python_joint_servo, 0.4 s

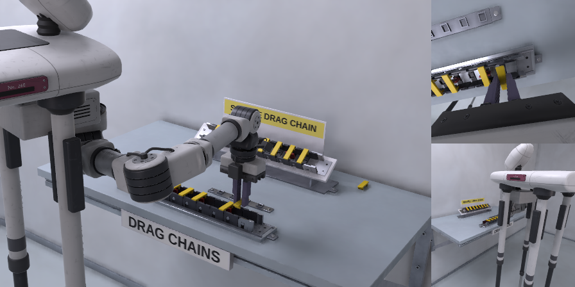R joints 103 98 -81 120 -78 94 6, 545 -280 928, 0 -1 -100, 21 -98 1, 15. Torso joints 581. Base. Camera -524 -1319 1674, 63 68 -37, 74 -67 4
arm.servo_j([1.805, 1.717, -1.405, 2.091, -1.368, 1.637, 0.097])
arm.gripper.move(0.015)
torso.move(0.581)
base.move(0.000, 0.000, 0.000)

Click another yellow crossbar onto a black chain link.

arm.servo_j([1.790, 1.697, -1.461, 2.095, -1.411, 1.618, 0.107])
arm.gripper.move(0.007)
